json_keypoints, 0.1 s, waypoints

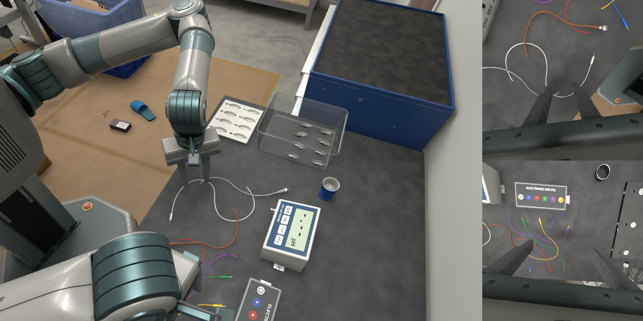R 716 -103 210, 0 0 -100, 0 -100 0, 128. L 553 229 86, 0 0 -100, -70 -72 0, 46. Camera 829 -142 760, -23 57 -79, 90 43 5
{"right": {"points": [716.7, -103.0, 329.6, 716.5, -29.3, 209.4, 716.5, -177.3, 209.8]}, "left": {"points": [552.9, 228.8, 205.9, 529.9, 205.6, 85.8, 575.9, 253.0, 85.9]}}

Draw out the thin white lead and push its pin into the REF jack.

{"right": {"points": [717.0, -103.2, 329.6, 716.8, -29.3, 209.6, 716.8, -177.3, 209.7]}, "left": {"points": [529.6, 184.8, 185.9, 506.0, 169.1, 65.8, 553.1, 201.3, 65.9]}}
